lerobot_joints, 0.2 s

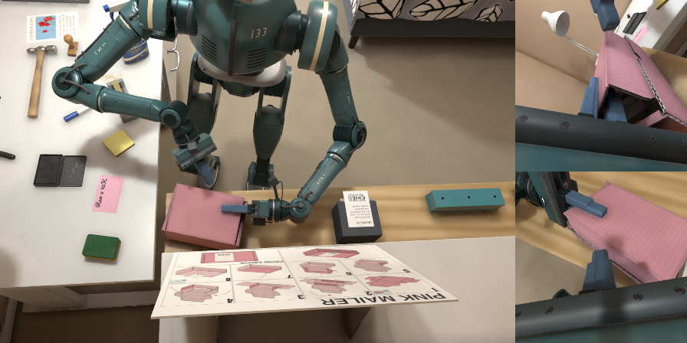R joints 61 40 -80 128 -143 61 43, 415 -7 177, 48 52 -71, 74 -67 0, 0. L joints 24 32 -35 85 -55 56 -160, 480 56 147, 14 -99 -6, -32 1 -95, 9. Torso joints 374. Base. Camera 876 125 1223, -44 0 -90, -17 98 8
{"right_j1.pos": 60.5, "right_j2.pos": 39.7, "right_j3.pos": -79.8, "right_j4.pos": 127.8, "right_j5.pos": -142.6, "right_j6.pos": 61.2, "right_j7.pos": 43.3, "right_grip.pos": 0, "left_j1.pos": 24.1, "left_j2.pos": 31.7, "left_j3.pos": -35.2, "left_j4.pos": 84.7, "left_j5.pos": -54.8, "left_j6.pos": 55.6, "left_j7.pos": -160.3, "left_grip.pos": 8, "t1.pos": 374.0, "forward.pos": 0.0, "left.pos": 0.0, "turn_left.pos": 0.0}

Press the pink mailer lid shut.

{"right_j1.pos": 64.3, "right_j2.pos": 39.8, "right_j3.pos": -79.5, "right_j4.pos": 123.4, "right_j5.pos": -137.0, "right_j6.pos": 58.5, "right_j7.pos": 39.8, "right_grip.pos": 0, "left_j1.pos": 23.9, "left_j2.pos": 31.6, "left_j3.pos": -35.0, "left_j4.pos": 84.5, "left_j5.pos": -54.6, "left_j6.pos": 55.8, "left_j7.pos": -160.8, "left_grip.pos": 0, "t1.pos": 373.8, "forward.pos": -0.1, "left.pos": 0.1, "turn_left.pos": 0.0}
